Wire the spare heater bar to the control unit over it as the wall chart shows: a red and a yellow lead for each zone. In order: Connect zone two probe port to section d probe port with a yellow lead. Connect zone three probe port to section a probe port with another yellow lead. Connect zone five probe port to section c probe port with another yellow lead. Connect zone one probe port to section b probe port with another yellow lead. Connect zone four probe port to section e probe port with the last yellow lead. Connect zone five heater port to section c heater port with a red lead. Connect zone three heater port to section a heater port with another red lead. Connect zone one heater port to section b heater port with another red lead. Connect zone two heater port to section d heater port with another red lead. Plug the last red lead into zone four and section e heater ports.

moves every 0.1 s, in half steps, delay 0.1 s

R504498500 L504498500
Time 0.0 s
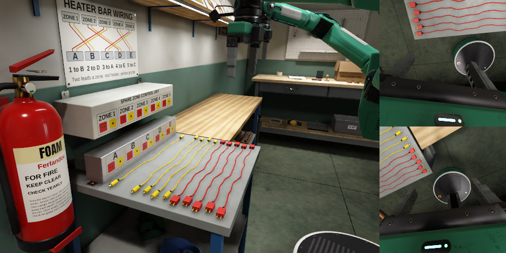C517 R580510548500600500561500579110e664469587 L537518423501600499561500579110e600476356

B501503502
B503511506
B507522511
B510532516
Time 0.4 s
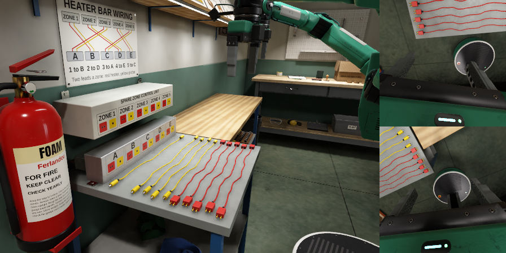C517 R575510544500600500559500580110e657469583 L535517418500600499560501580110e598476351

B513541521
B515549525
B516555528
B517559530
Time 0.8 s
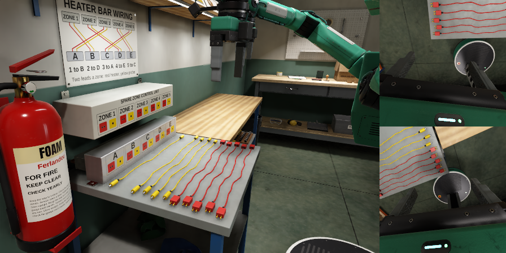C517 R555510524500600500554500584110e639469572 L522518397501600499555500584110e591476337

B518562532
B518563532
B518561531
B517557530
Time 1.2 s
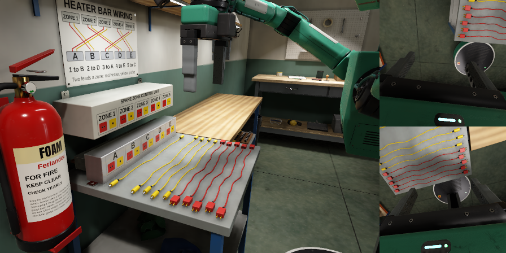C517 R527510492501600500546500589110e607469548 L507519362501600500546500589110e582476310

B515552527
B513545523
B511536519
B509527514
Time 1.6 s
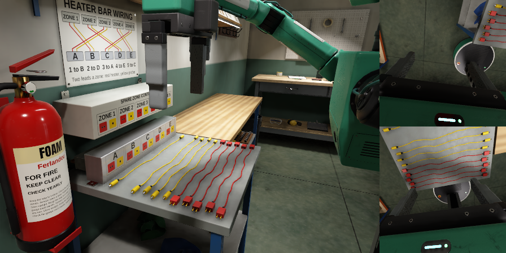C517 R508510465501600500539499592110e582469526 L498518334501600500539500592110e577476287

B506516509
B502506504
hold
hold
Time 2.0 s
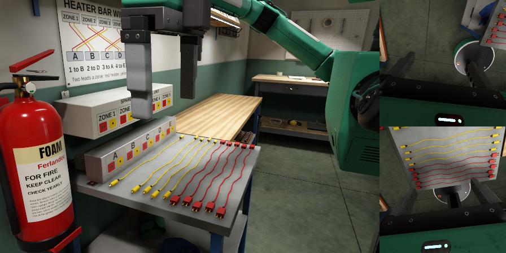C517 R503510458500600500537500593110e574469518 L496518326501600500537500593110e575476279

L502498498
hold
hold
hold
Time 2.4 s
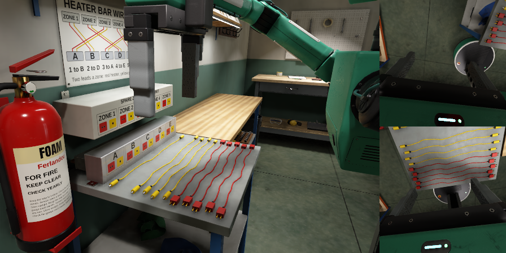C517 R503510457501600500537500593110e573469518 L496518326501600500537500593110e575476279

hold
R504498502 L504498502
hold
R502500500e494496499 Le494496497
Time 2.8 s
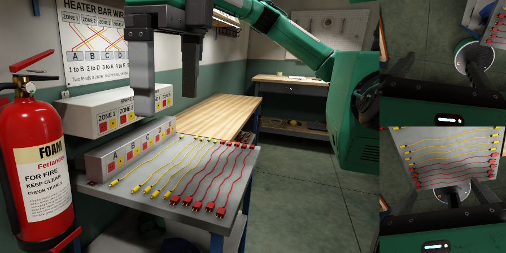C517 R503510458500600500537500593110e573469518 L496518326501600500537500593110e575476279

R504500500e494490503 Le494490495
Re494486503 Le494486495
Re494486503 Le494486495
R502500502e491482505 L504500500e493484493
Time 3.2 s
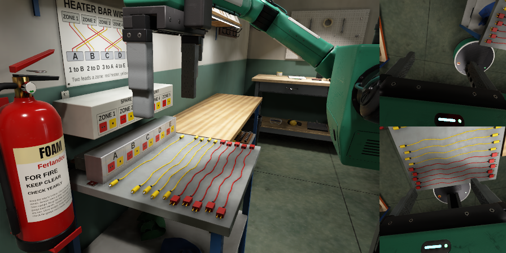C517 R503510457500600500537500593110e573466519 L496518326501600500537500593110e575474277

Re491480505 Le493482493
Re491480505 Le493480493
Re491480505 Le493480493
Re491478505 Le493478493
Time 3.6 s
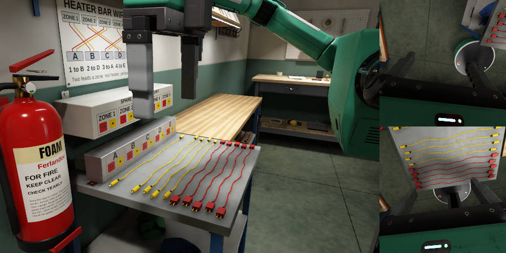C517 R503510457500600500537500593110e572462521 L496519326501600500537500593110e574471276

Re491478505 Le492478495
Re492478503 L502496500e492478495
Re492480503 Le492478495
Re492484503 Le492480495
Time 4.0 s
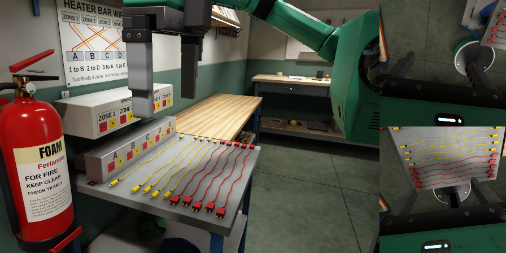C517 R503510457500600500537500593110e570455523 L496518326501600500537500593110e573464274

R504498500e492486501 Le492484497
R504496502e494490499
R504496502e494494497 L504496500
hold
